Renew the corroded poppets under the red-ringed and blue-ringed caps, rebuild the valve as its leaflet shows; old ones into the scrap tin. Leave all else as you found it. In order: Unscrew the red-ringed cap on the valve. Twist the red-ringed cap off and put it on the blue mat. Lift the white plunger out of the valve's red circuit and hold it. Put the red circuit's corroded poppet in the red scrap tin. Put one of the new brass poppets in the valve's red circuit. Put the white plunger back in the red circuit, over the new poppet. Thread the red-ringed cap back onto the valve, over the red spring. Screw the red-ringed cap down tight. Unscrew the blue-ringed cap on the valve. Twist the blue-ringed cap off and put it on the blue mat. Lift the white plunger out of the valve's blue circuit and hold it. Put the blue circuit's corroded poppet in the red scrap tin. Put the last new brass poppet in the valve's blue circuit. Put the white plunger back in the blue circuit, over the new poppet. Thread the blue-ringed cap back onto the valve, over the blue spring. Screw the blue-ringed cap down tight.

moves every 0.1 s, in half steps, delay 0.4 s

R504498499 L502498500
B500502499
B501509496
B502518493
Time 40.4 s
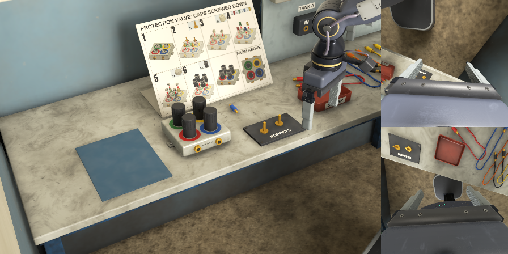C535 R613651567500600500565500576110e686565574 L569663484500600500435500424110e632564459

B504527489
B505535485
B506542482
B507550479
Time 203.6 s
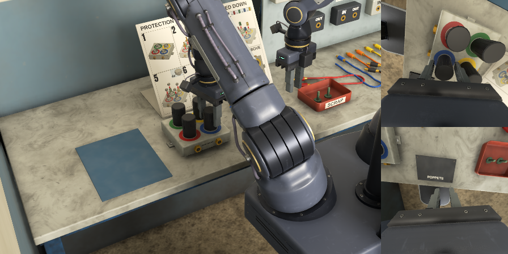C535 R566683549500600500579500561024e613568521 L506703542500600500420500560050e501587487

L500500498500384500500
L502498500500384500500
L502498500500384500500
L502498498500382500500
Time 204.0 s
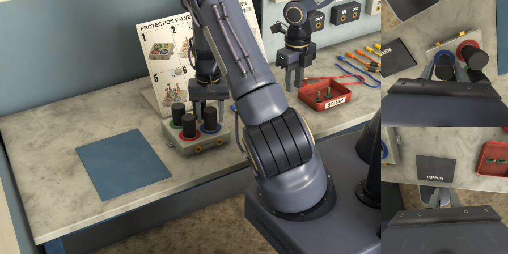C535 R566683549500600500579500561024e613568521 L506703542500600500402500480050e509585490

L500498498500384500500
L500498498500386500500
L500500498500384500500
L502500498500384500500
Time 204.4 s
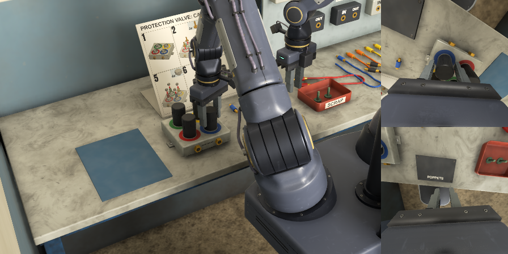C535 R566683549500600500579500561024e613568521 L506703542500600500450500413050e519584492

L502498498500384500500
L502498498500384500500
L500498498500382500500
L500498498500382500500
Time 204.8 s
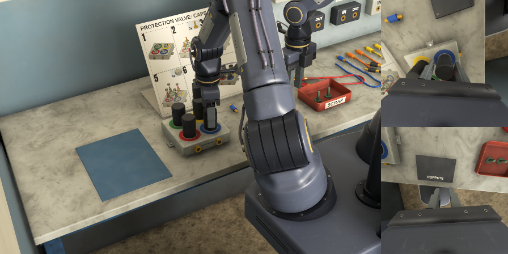C535 R566683549500600500579500561024e613568521 L506703542500600500531500405050e528584495

L500500500500386500500
L502500500500402500500
L500498498500422500460
L500498498500454500460
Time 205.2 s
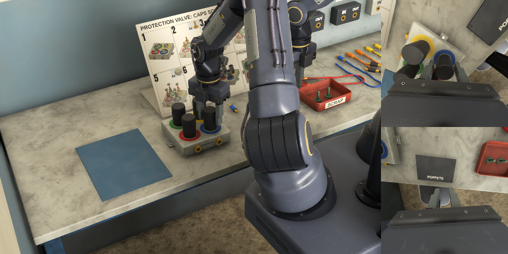C535 R566683549500600500579500561024e613568521 L506702542500600500592500460050e538586498

L500500498500480502460
hold
L500498498500502500460
L500498498500502500490
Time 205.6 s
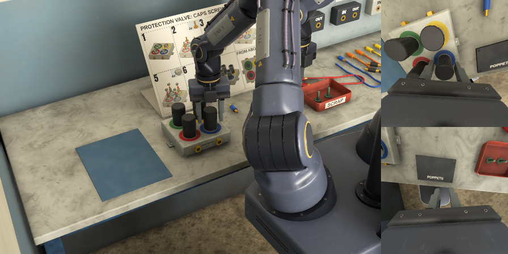C535 R566683549500600500579500561024e613568521 L506702542500600500599500517050e545589500

L500498498500504500490
L500498498500526500490
L500498498500554500500
L500498498500584500500
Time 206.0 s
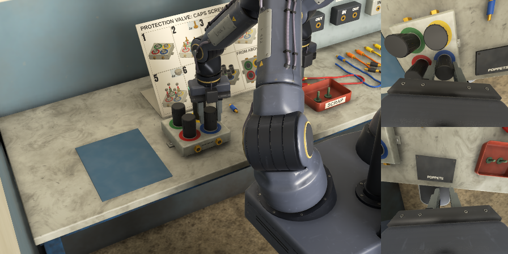C535 R566683549500600500579500561024e613568521 L506703542499600500598501518038e546589501

L500498498500602500500
L500498498500614500500
L500498498500618500500
L500498498500618500500
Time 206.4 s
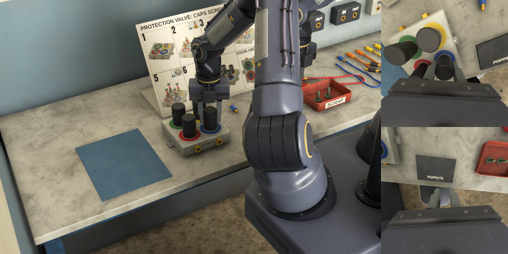C535 R566683549500600500579500561024e613568521 L506703542500600500600500492038e543588500

L500498498500618500500
L500498498500614500500
L500500498500618500500
L498500498500616500500
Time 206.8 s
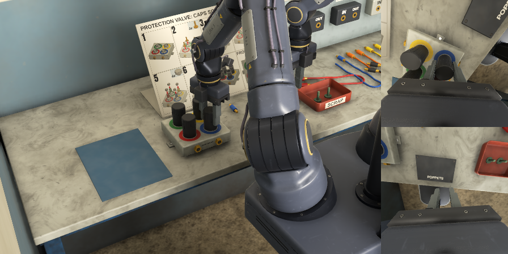C535 R566683549500600500579500561024e613568521 L507703542500600500552500415038e531585496

L498500498500616500500
L498500498500614500500
L498500498500616500500
L500500498500616500500
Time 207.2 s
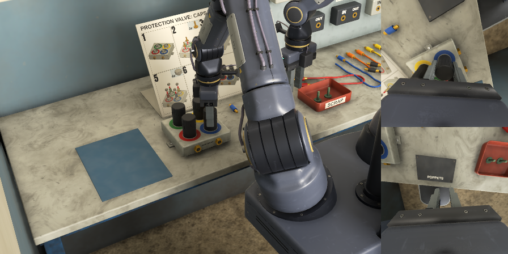C535 R566683549500600500579500561024e613568521 L507703542500600500482500402038e524584494

L500500500500616500500
L500500500500616500500
L500500500500618500500
L500500500500614500500
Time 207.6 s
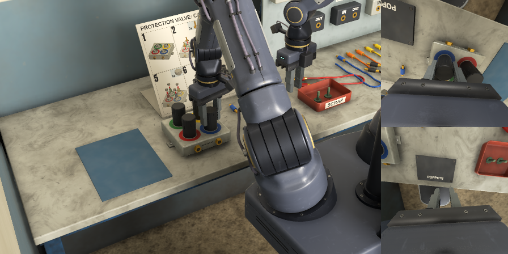C535 R566683549500600500579500561024e613568521 L506703542500600500410500457038e512585491

L500500500500616500500
L500500500500614500500
L500500500500614500500
L500500500500616500500
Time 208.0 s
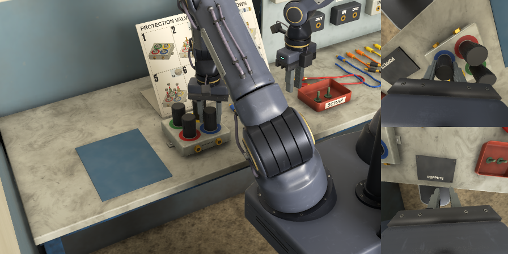C535 R566683549500600500579500561024e613568521 L506703542500600500408500539038e503587488

L500500500500618500500
L502500500500618500500
L502500498500616500500
L502500498500618500500
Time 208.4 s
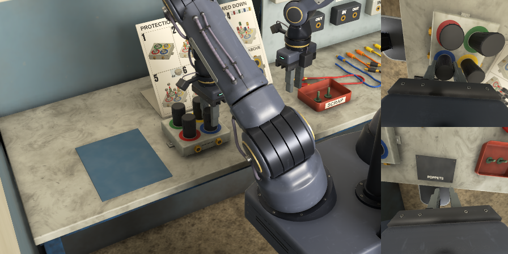C535 R566683549500600500579500561024e613568521 L506703542500600500466500594038e496590486

L502500498500614500500
L502500498500598500500
L502500498500582500500
L500500498500564500500
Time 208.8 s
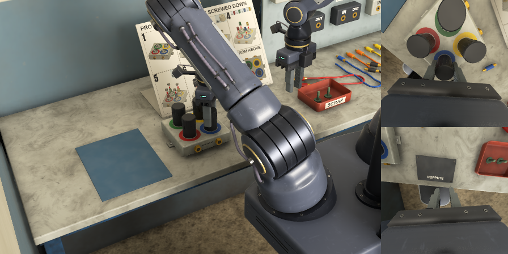C535 R566683549500600500579500561024e613568521 L506703542500600500549500587038e489594484

L500500498500554500500
L500500498500544500500
L501500496500536500500
L501500496500522500500
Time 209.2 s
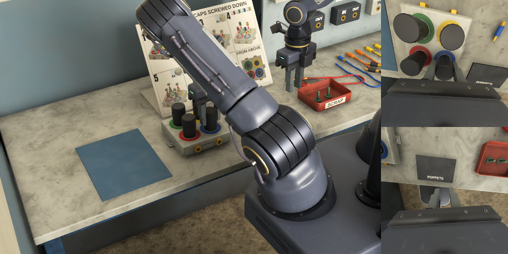C535 R566683549500600500579500561024e613568521 L506703542500600500588500548038e485597483

hold
hold
L502498498500500500500
hold
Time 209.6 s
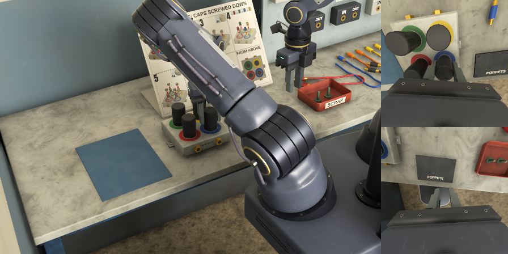C535 R566683549500600500579500561024e613568521 L506703542500600501597500523039e483599482

hold
hold
L500498498500500500516
hold
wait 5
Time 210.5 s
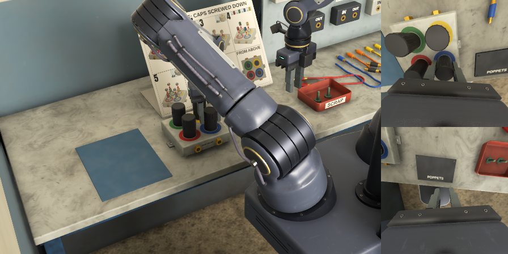C535 R566683549500600500579500561024e613568521 L506703542500600501598500522044e483599482

L502486498500496500500
R502498500500500500540 L503466495500488500500
R502498498500500500540 L503438495500476500500
R502498498500500500540 L501414494500462500540
R502500498500500500540 L491412481500454500540
